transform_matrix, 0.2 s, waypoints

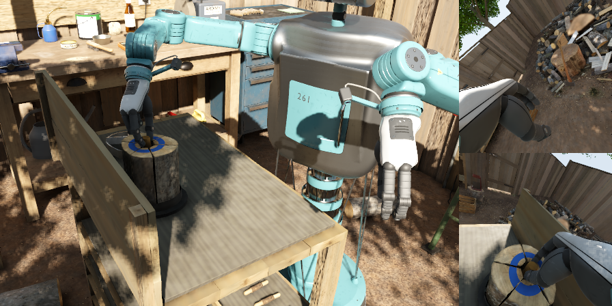R 614 -206 185, -7 23 -97, 96 28 0, 8, tips 15 31 125, 15 65 125, 7 44 64. L 586 351 243, 3 8 -100, -87 -48 -7, 47, tips 16 -15 125, 21 -78 126, 4 -78 126. Base. Camera 1174 482 620, -69 -54 -48, -62 78 2
right matrix: -0.270 0.960 -0.068 0.614 0.932 0.278 0.231 -0.206 0.241 -0.001 -0.970 0.185; gripper: 0.008; thumb: 0.015 0.031 0.125; index: 0.015 0.065 0.125; middle: 0.007 0.044 0.064
left matrix: 0.486 -0.874 0.032 0.586 -0.872 -0.482 0.084 0.351 -0.058 -0.069 -0.996 0.243; gripper: 0.047; thumb: 0.016 -0.015 0.125; index: 0.021 -0.078 0.126; middle: 0.004 -0.078 0.126
base: 0.000 0.000 0.000

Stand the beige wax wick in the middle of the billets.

right matrix: -0.270 0.961 -0.068 0.614 0.932 0.278 0.231 -0.206 0.241 -0.001 -0.971 0.185; gripper: 0.000; thumb: 0.015 0.036 0.124; index: 0.015 0.061 0.124
left gripper: 0.048; index: 0.021 -0.079 0.126
